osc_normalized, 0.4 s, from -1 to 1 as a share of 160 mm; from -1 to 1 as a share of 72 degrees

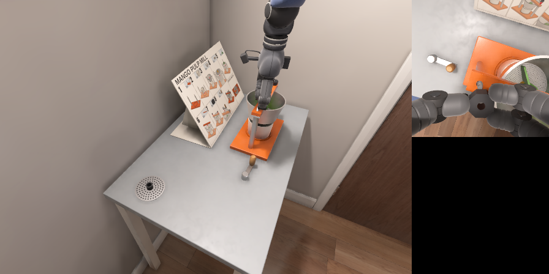R 815 -218 226, 1 0 -100, 64 -77 0, 18, tips 0 -22 158, 15 18 160, -15 18 160. Base. Camera 453 280 618, 59 -44 -68, -60 -80 -1

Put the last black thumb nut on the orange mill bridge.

[-0.017, -0.016, -0.008, 0.003, 0.006, 0.009, 0.96, 0.000, 0.000, 0.000, 0.000, 0.000, 0.000, 0.000, 0.000, 0.000, 0.000, 0.000, 0.000]
